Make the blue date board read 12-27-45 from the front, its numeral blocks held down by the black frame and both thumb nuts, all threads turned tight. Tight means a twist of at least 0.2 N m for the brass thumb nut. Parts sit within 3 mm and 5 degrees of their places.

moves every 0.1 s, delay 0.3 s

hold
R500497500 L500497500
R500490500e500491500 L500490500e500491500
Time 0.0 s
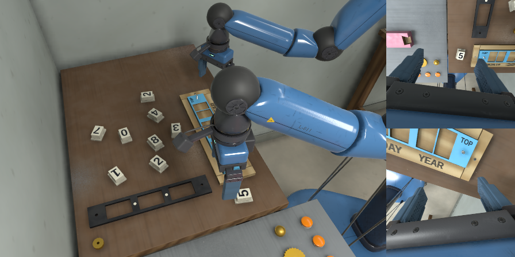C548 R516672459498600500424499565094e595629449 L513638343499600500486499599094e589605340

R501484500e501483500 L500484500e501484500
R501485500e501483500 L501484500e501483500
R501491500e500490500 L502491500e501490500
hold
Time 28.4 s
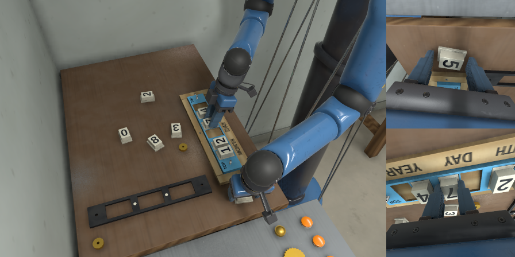C548 R512687425472595491532500405027e554631507 L532691361496596529401500486060e596632394

hold
hold
R500497501 L500498501
R501483504499498499500 L498487504498499501500
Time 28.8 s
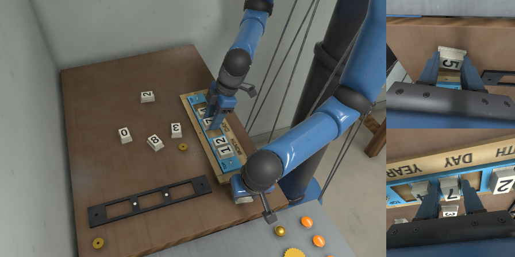C548 R512687425472595491532500405042e554631507 L532691361496596529401500486039e597632394

R500470508499494498500 L496476509495499503500
R488467517498485497500 L491474520490498507500
R475470526498477497500 L487477531486496509500
R465477531501474501500 L484479540487496510500
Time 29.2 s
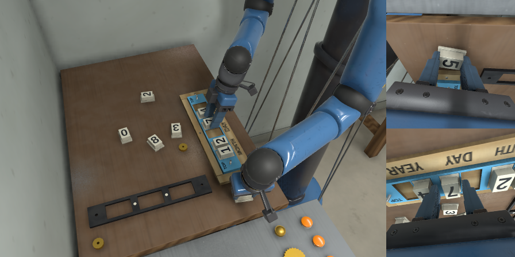C548 R512682426473596489535499406042e555630509 L531687362495596526401499485039e599632396

R459483532505473505500 L482482545491496511500
R453489532508472508500 L481486548495496510500
R449493533511471510500 L480488551499496507500
R448496534512469509500 L480490555503497504500
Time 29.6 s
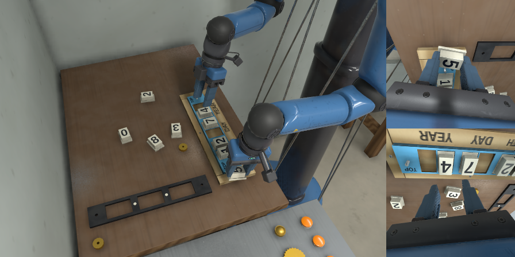C548 R500670438479596481564499424042e565629506 L525677377481598507403482481039e614630395

R448499535512469505500 L480493558506497501500
R450504533508470500500 L481495560509498498500
R455509528502470495500 L481497561510498496500
R463513522498473491500 L482500561511498493500
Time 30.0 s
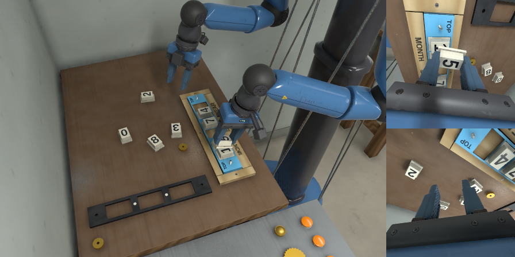C548 R479667453476596485591516462042e561632494 L517672400471596504407473476039e610631386

R471517515494478489500 L483504560511499491500
R481522506493485491500 L485511555510499490500
R491527499496491494500 L487519548509499490500
R497522496498496497500 L491524534506499493500
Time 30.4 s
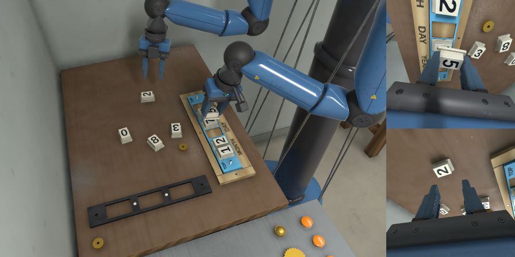C548 R461672464493597478600508503042e539632488 L509671427478596517406484470039e592633389

R500509498 L496525516503500496500
L500519505
L500508500501500500500
hold
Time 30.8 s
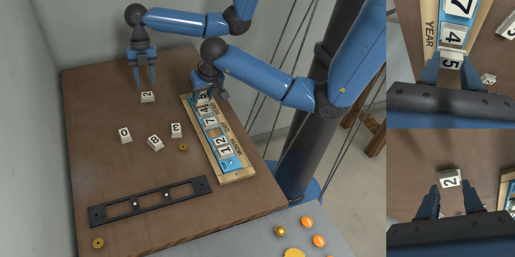C548 R456682464505596471599500515042e533632487 L505680446490596526405499468039e581632394

L499500500
hold
hold
R500500500500500500518
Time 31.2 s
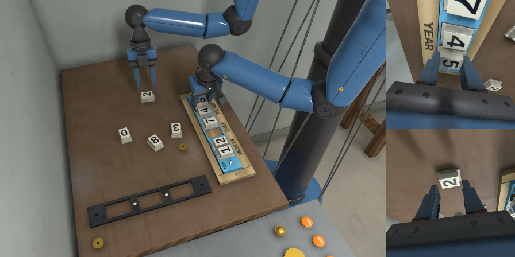C548 R457682464504596471599500515042e534632487 L505684446491596528405500468039e581632394

hold
hold
hold
hold
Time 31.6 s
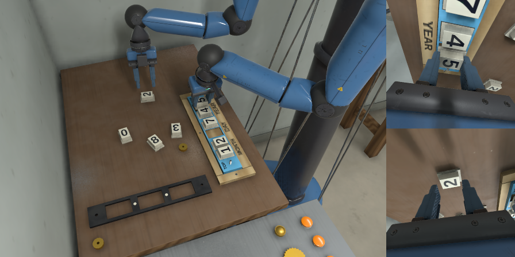C548 R457682464504596471599500515042e534632487 L505684446491596528405500468039e581632394

hold
R500502499500499500500 L500500500
R500512496500498500500 L500502500
R500521494500498500500 L500504500501500501500
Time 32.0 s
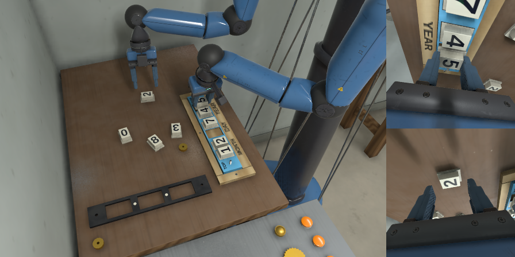C548 R457682464504596471599500515060e534632487 L505684446491596528405500468039e581632394

R501520495 L500505500
R501514496 L500505500
R501507498 L500505500
L501504500
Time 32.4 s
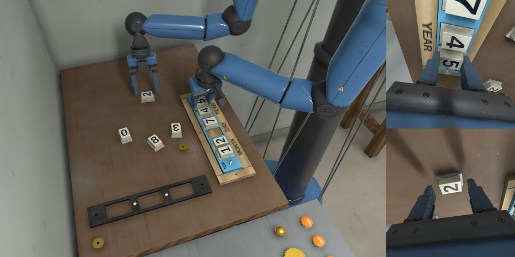C548 R457689462505596471598500517060e533632487 L504685446490595528405500468039e582632394

hold
hold
R500500500500500500470 L500500500500500500540
hold
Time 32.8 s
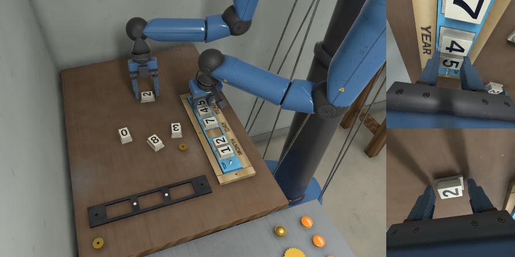C548 R457691462505596471598500517060e533632487 L505687446490595528405500468039e582632394

hold
hold
L500500500
hold
hold
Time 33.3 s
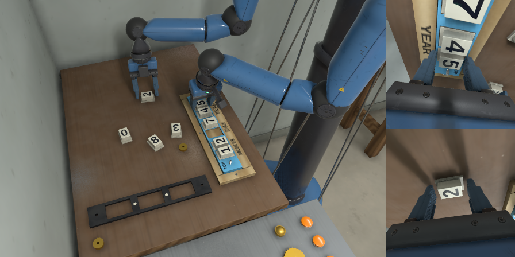C548 R457691462505596471598500517043e533632487 L505687446490595528405500468064e582632394

R502494498501500502500 L499492493499498500500
R506485495503500505500 L496479482498494500500
R514480488505500510500 L490476466497486502500
R524481480507500515500 L482482450495476505500
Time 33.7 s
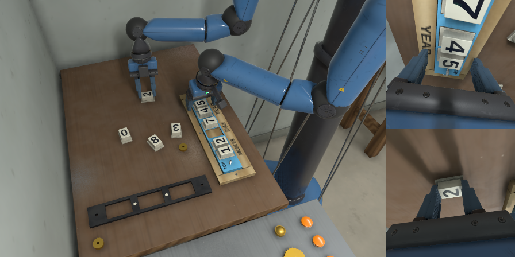C548 R457691462505596472598500517039e534632487 L504686446490595528405500468079e582632394

R532482474507499516500 L476488441494470506500
R537484470505498514500 L474493439496469506500
R540487467502498510500 L472497439499468505500
R541489466499497505500 L471500439501468504500
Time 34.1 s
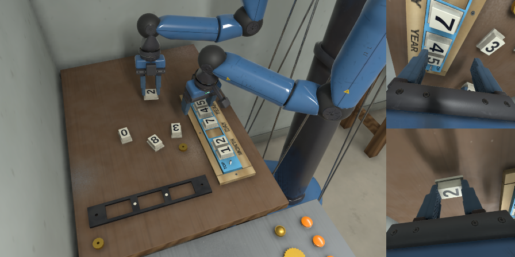C548 R467682454485597482596519519039e551633490 L497677425477596516421491439079e585633391

R543492466497496499500 L472502440502469501500
R545494465495496494500 L473504440504469499500
R547496463495495489500 L474505440505468495500
R548499463495494485500 L476506441506468491500
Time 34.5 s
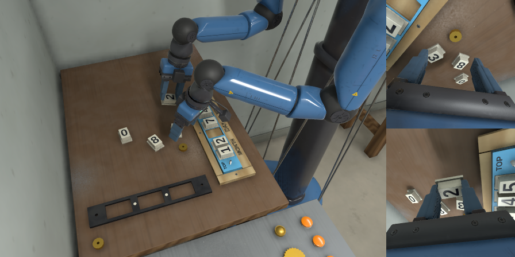C548 R483677441476595483593528522039e561631499 L486677401468595505454489412079e582632390

R546504465496495484500 L477508444506470487500
R542511469497495484500 L480509449505473484500
R530516477498496487500 L485509459503478484500
R517520488499498492500 L490511471501484487500
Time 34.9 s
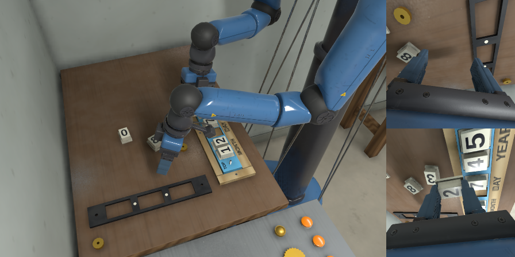C548 R503675425493596475595514527039e557632500 L475679376477597500499500400079e564629385

R507516496499499496500 L495508484500490492500
L498502494
hold
L501499501
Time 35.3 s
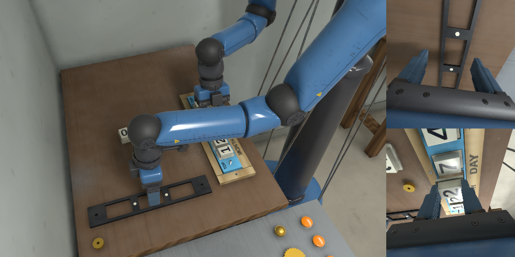C548 R514683416509596473595500532039e554632498 L469684359499600500529501404079e547621378

R500500500 L500500501500500500500
R500502500 L500508501
R500504500 L499519501
R500506500499500500500 L500523501
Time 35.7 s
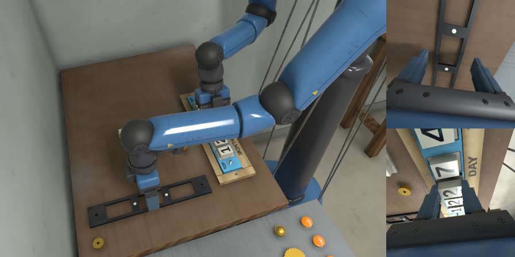C548 R515683417509596472595500532039e555632498 L469684359500600500531500405079e546621378

R500505500 L500518501
R500504500 L500510501
R500504500 L500503500
R500503500
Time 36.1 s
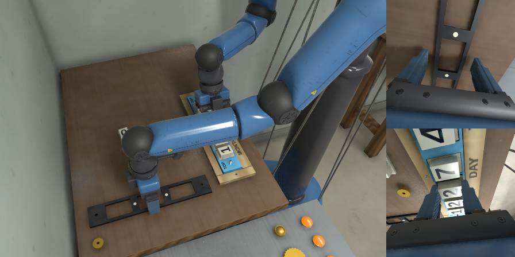C548 R515686416510595472595500532039e555632499 L469692359500600500531500405079e545620378

hold
hold
R500501500500500500514 L500500500500500500470
hold
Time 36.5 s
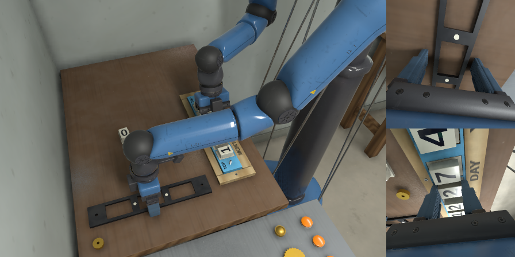C548 R514687416509595472595500532039e555632499 L469694359500600500531500405079e545620378

hold
hold
hold
hold
R500496501 L501497501
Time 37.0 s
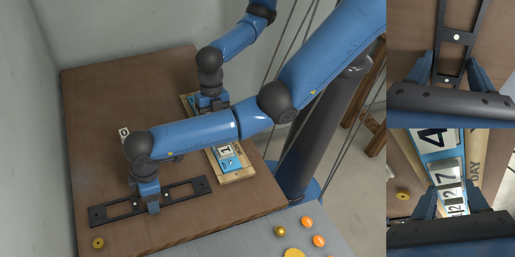C548 R514687416509595472595500532053e555632499 L469694359500600500531500405058e545620378

R496483506500500501500 L504485506500496500500
R488471511501499504500 L510473514500490500500
R472467516502499511500 L520472528500480500500
R458470519503498516500 L530478542500470499500
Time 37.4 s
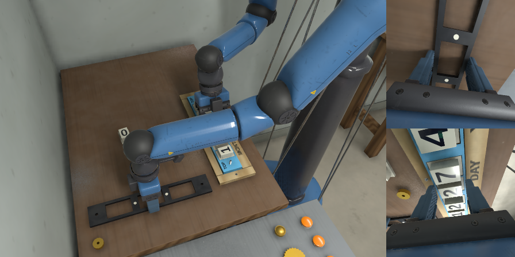C548 R514684417509595472595501532053e555632499 L469691360500600500533500406058e547621379

R449477520504497517500 L535485549500465499500
R443485519505496515500 L536490551500463500500
R440491517505495512500 L537494551501462500500
R441496516505495509500 L537497551501462499500
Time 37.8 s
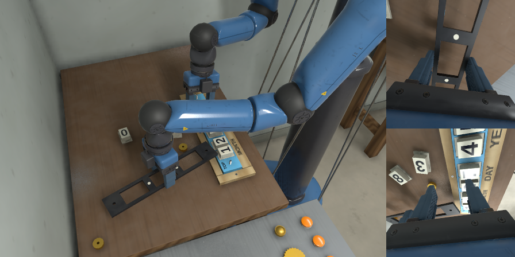C548 R497671425490596475592519535053e556632497 L481681377500600500568500427058e560628386

R442501515505495508500 L537499552501462499500
R446507514505495508500 L536500552501462500500
R459513511504497507500 L535502550500464500500
R474516508502498505500 L533505545500467499500
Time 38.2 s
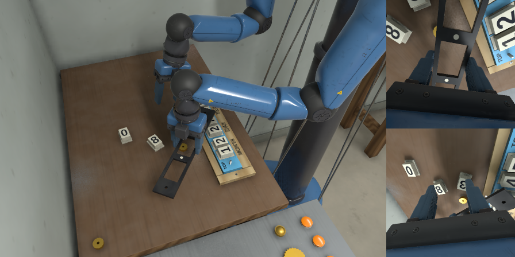C548 R471669433478596481585529544053e548633488 L498679399500600500597500477058e576632391

R488510504501499503500 L525509534501475499500
R497503500 L516510522501484500500
R500501499 L508506511501492500500
L503502503
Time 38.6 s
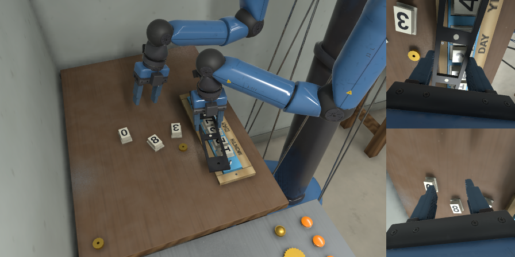C548 R458674437472594483581533548053e543633486 L511681418500600499597500525058e586633391

hold
hold
hold
L499501500500499500500
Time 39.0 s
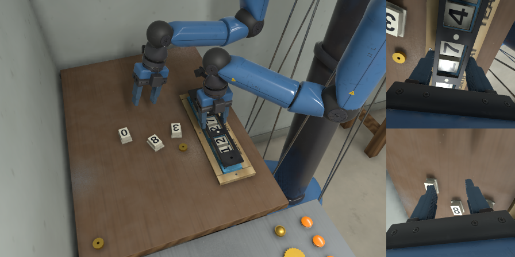C548 R458675436471594483581533548053e543633486 L513683421500600500595500532058e587633391

L499503500
L500504500
L500504500
L500505500
L500505500
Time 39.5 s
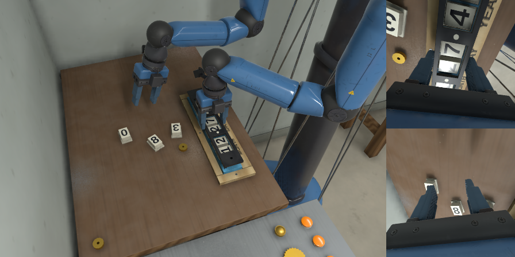C548 R458675436471594483581533548053e543633486 L513684421500600500595500532058e587633391

L500504500
L500504500
L501504500
L501504500
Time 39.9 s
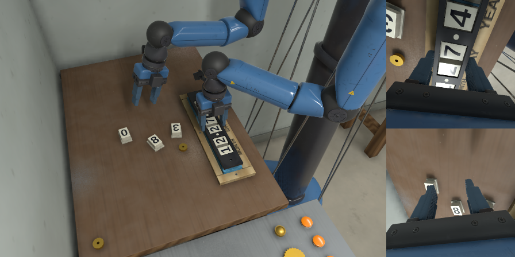C548 R458675436471594483581533548053e543633486 L513686421500600500595500532058e587633391

L500503500
L500502500
L500501500
hold
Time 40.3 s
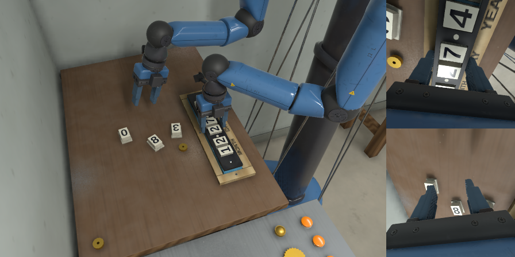C548 R458675436471594483581533548053e543633486 L513688421500600500595500532058e587633391

hold
L500501500501500500514
hold
hold
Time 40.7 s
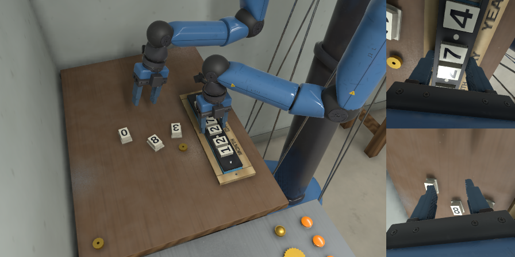C548 R458675436471594483581533548053e543633486 L513688421500600500595500532058e587633391

hold
hold
L500500500500500500500
L499496499
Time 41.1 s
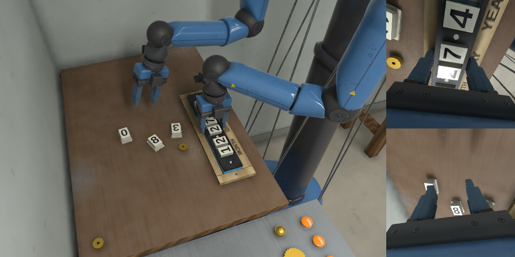C548 R458675436471594483581533548053e543633486 L513689421500600501595500532072e587633391

L497483496500502502500
L491472489500506506500
L480472475500513511500
L469478462499518515500
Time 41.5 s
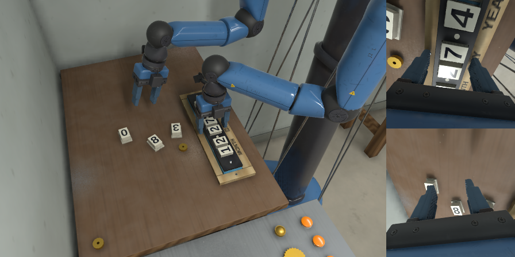C548 R458675436471594483581533548053e543633486 L512685420499600501595501531072e587633391

L465485455496521515500
L463491452494522513500
L463495451492523511500
L463498451490523508500
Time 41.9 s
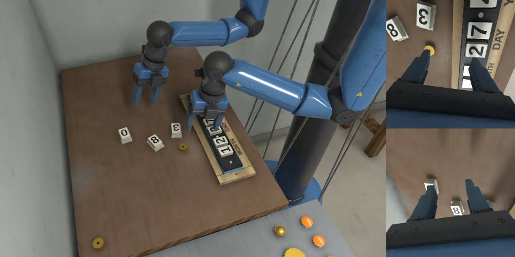C548 R458675436471594483581533548053e543633486 L500675405479598502598521506072e590633390

L464499451488522505500
L464500451488521503500
L464502451488521501500
L465503451487521500500
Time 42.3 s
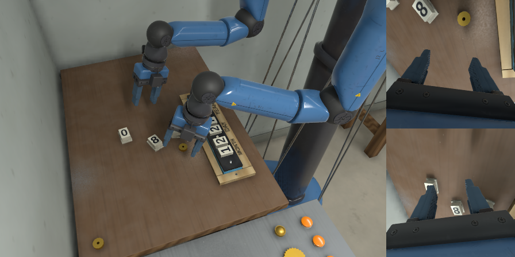C548 R458675436471594483581533548053e543633486 L484674383468595498590530469072e582632389

L465504451487521499500
L465505451487521499500
L465506451487521499500
L465507451487521500500
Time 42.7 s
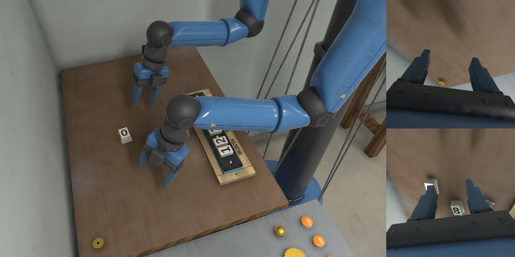C548 R458675436471594483581533548053e543633486 L468675362466594492575522437072e566629384

L465508453487520502500
L466510457488517503500
L472512466491513503500
L480512478493509502500
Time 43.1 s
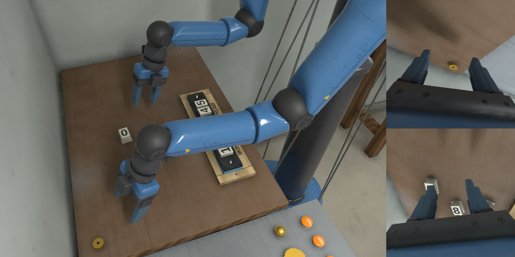C548 R458675436471594483581533548053e543633486 L453679340462591486551508414072e550622375

L490507489
L497502498499501501500
hold
L500499501
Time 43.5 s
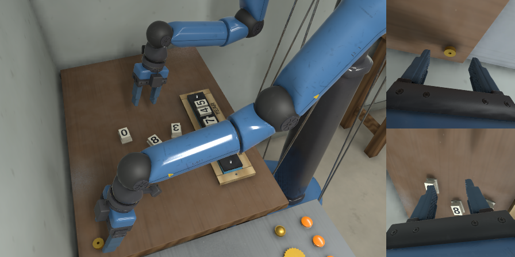C548 R458675436471594483581533548053e543633486 L443683330457589482538500408072e541616370

hold
L499500500500500500475
L496507499
L491517498
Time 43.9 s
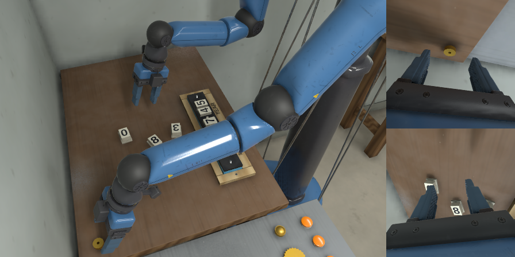C548 R458675436471594483581533548053e543633486 L443683330457588482538500407072e542616370

L490520498
L492516498
L495509498
L498503499
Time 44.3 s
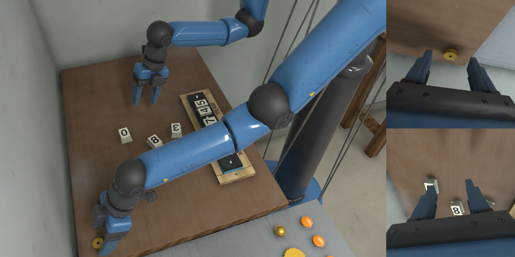C548 R458675436471594483581533548053e543633486 L440689329457588482538500407051e536611368

hold
hold
hold
L500500500500500500470
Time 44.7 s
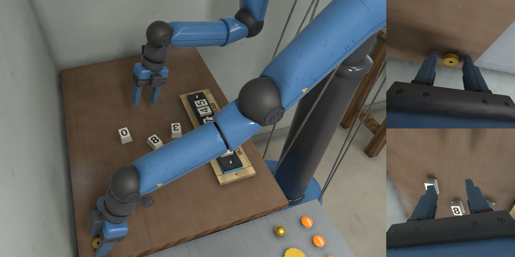C548 R458675436471594483581533548053e543633486 L439692328457588482538500407047e532608366

L500500500
hold
hold
hold
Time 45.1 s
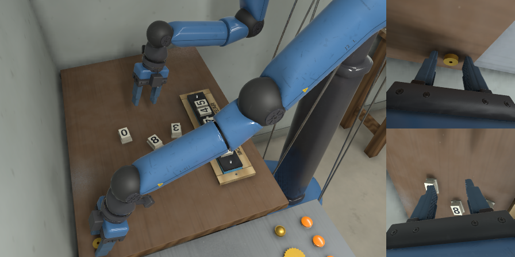C548 R458675436471594483581533548053e543633486 L439692329457588482538500407037e532608366

hold
hold
L505494504
L512486509500501499500
L522483514501502498500
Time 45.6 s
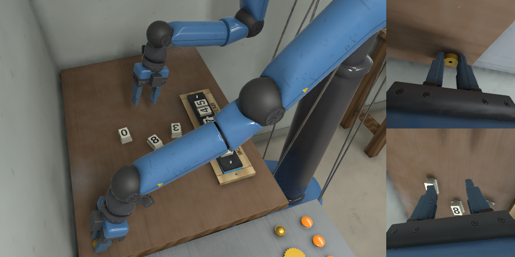C548 R458675436471594483581533548053e543633486 L439692329457588482538500407026e532608366

L532484521501504497500
L540488526501504496500
L545491530501504495500
L549492533501505494500
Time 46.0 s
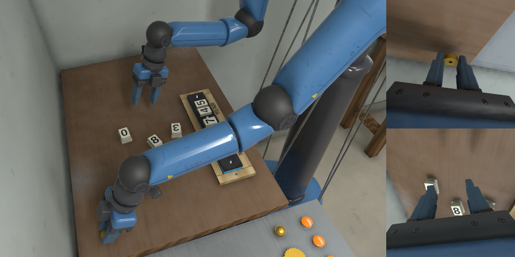C548 R458675436471594483581533548053e543633486 L448686335459590484535500406026e546619372

L551493534501506495500
L552494534500506495500
L552495535500505496500
L551496535501505497500
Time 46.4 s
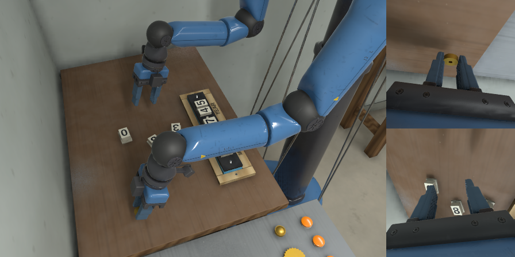C548 R458675436471594483581533548053e543633486 L469682349464593488527498404026e566629381

L551497534501506499500
L551497534501506500500
L550497535501506502500
L549498534501506504500
